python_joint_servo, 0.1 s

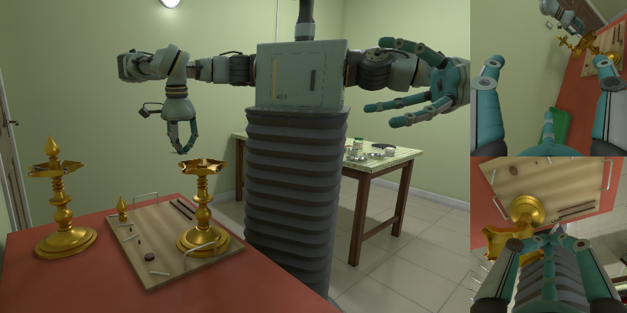R joints 91 59 -90 131 -122 115 18, 348 -267 281, -10 -3 -99, -96 -27 11, 1, tips 0 -8 145, 7 6 145, -7 5 145. L joints 45 84 -48 118 -27 50 147, 411 224 452, 25 -96 -10, -88 -18 -43, 142, tips 0 82 147, 71 -41 147, -71 -41 147. Torso joints 468. Base. Camera 974 185 459, -88 -40 -25, -41 91 1
right.servo_j([1.581, 1.035, -1.568, 2.286, -2.134, 1.999, 0.317])
right.gripper.move(0.001)
right.move_thumb(0.000, -0.008, 0.145)
right.move_index(0.007, 0.006, 0.145)
right.move_middle(-0.007, 0.005, 0.145)
left.servo_j([0.789, 1.459, -0.839, 2.065, -0.470, 0.870, 2.568])
left.gripper.move(0.142)
left.move_thumb(0.000, 0.082, 0.147)
left.move_index(0.071, -0.041, 0.147)
left.move_middle(-0.071, -0.041, 0.147)
torso.move(0.468)
base.move(0.000, 0.000, 0.000)

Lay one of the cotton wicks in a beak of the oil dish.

right.servo_j([1.597, 0.894, -1.535, 2.201, -2.107, 2.038, 0.409])
right.gripper.move(0.000)
right.move_thumb(0.000, -0.005, 0.144)
right.move_index(0.004, 0.003, 0.143)
right.move_middle(-0.003, 0.002, 0.143)
left.servo_j([0.789, 1.460, -0.839, 2.066, -0.468, 0.869, 2.567])
